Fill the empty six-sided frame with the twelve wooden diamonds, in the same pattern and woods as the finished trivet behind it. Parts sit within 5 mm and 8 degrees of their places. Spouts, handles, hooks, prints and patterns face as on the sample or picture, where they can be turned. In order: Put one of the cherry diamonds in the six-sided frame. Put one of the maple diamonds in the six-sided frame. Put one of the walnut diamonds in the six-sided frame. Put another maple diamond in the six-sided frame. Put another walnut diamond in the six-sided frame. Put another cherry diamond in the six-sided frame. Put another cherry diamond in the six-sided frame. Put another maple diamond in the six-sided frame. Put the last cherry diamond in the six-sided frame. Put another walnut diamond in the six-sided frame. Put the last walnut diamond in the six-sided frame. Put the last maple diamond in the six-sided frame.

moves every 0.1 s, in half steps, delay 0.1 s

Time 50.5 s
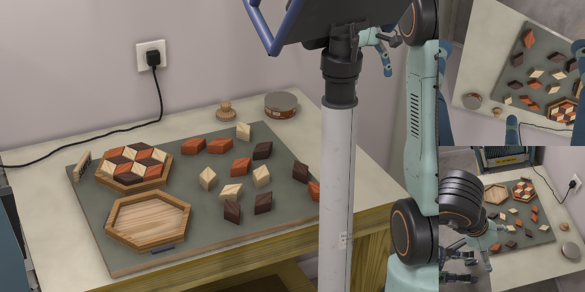C534 R563698607500600501404500471142t500418647i571541647m429541647e575624521

hold
B505501500
B518502500
B533504500
B541506500
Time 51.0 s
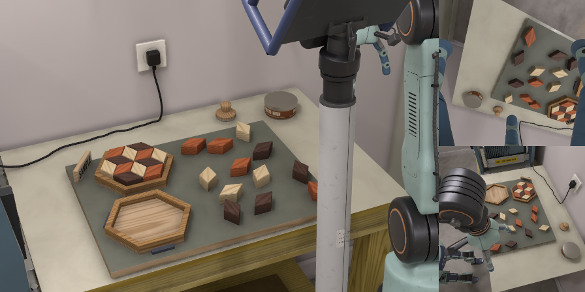C534 R561697612500600501404500471142t500418647i571541647m429541647e572624528

B539505500
B527503500
hold
hold
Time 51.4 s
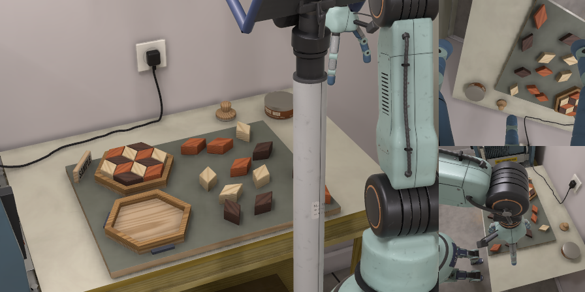C534 R555699626500600500404500471142t500418647i571541647m429541647e567624539

hold
hold
hold
hold
